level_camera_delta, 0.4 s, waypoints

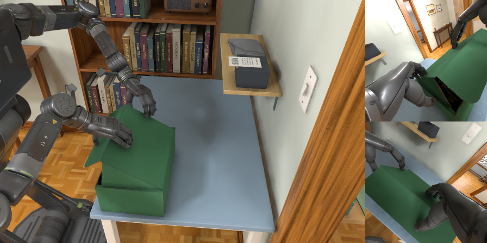R -219 643 707, 4 98 20, 99 -7 14, 90, tips 15 -6 124, 21 99 125, 4 100 125, -13 100 122, -27 96 106. L -156 676 895, 10 90 -43, -78 34 53, 70, tips 15 -4 125, 21 -89 125, 4 -90 125, -13 -90 122, -28 -91 109. Base. Camera 1623, 1 62 78, 100 -1 0

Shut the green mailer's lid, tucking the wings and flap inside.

R500500500500500500499t500500500i500500500m500500500r500500500l499504498 L539487502508500506501t500500500i500501500m500500501r500500500l500499500 B500500500
